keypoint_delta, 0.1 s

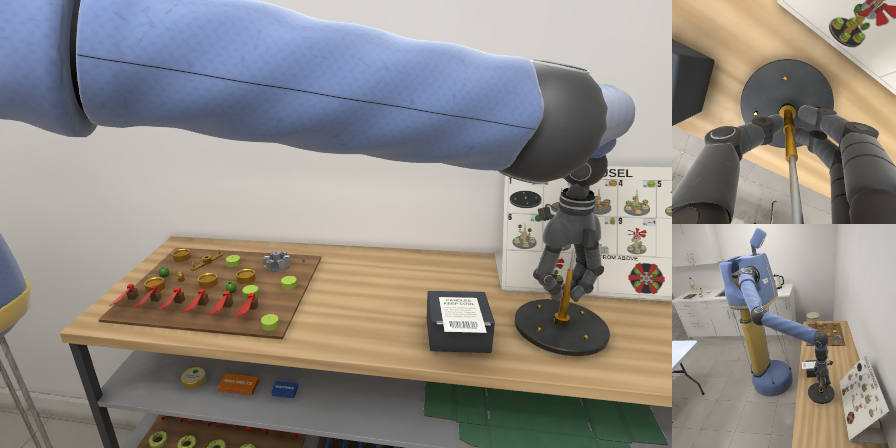R 431 545 833, 0 100 0, 96 0 29, 14, tips 0 -11 175, 15 28 178, -15 22 176. Base. Camera 638, -2 41 91, 100 5 0

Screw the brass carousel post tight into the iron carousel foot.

R499499498495500476506500523t500485500i500506500m500508501 B500500500
